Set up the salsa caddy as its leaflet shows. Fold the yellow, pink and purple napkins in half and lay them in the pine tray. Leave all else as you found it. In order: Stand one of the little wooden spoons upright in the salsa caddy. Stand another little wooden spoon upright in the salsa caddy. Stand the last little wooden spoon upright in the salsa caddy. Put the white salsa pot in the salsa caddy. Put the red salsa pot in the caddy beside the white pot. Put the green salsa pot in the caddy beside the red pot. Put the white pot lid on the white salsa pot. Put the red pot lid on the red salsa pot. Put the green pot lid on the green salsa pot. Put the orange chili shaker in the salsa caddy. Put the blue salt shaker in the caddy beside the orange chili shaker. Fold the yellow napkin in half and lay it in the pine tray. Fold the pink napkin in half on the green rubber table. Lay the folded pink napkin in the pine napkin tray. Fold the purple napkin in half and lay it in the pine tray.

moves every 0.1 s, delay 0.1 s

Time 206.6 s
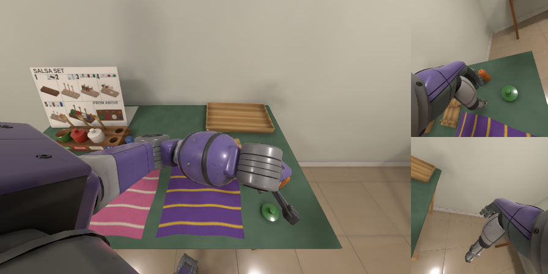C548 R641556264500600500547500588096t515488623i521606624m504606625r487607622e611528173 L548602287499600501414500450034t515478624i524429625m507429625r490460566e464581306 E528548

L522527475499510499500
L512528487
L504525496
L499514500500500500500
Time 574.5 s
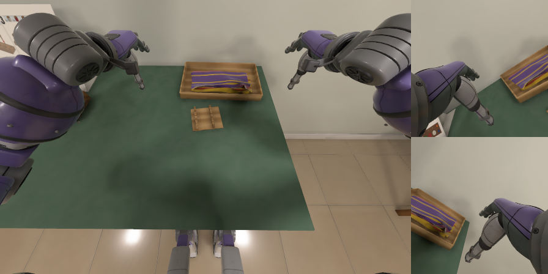C560 R561562345501591541503459591096t515488623i521601626m504606626r487606621e615548255 L451562345502591542497542409096t515512623i521396625m504394625r487393622e395565265 E500560

hold
hold
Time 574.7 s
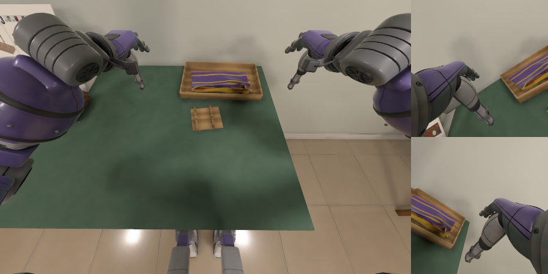C560 R561562345501591541503459591096t515488623i521601626m504606626r487606621e615548255 L451562345502591542497542409096t515512623i521396625m504394625r487393622e395565265 E500560

hold
hold
hold
hold
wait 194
done
